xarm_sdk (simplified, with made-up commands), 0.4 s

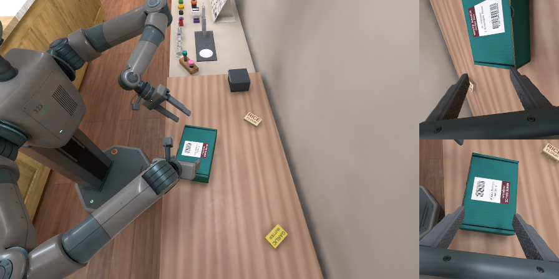R 656 -110 193, 4 57 -82, 100 -2 3, 90. L 587 114 167, 71 -2 -71, -71 1 -71, 76. Base. Camera 791 -406 878, -7 51 -86, 99 15 0
right.set_servo_cartesian([656.0, -109.9, 192.6, 177.6, -34.7, 90.2])
right.set_gripper_position(600)
left.set_servo_cartesian([586.9, 114.3, 166.6, -134.9, -0.1, -91.2])
left.set_gripper_position(508)
base.move(0.0, 0.0, 0.0)

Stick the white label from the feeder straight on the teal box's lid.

finish()
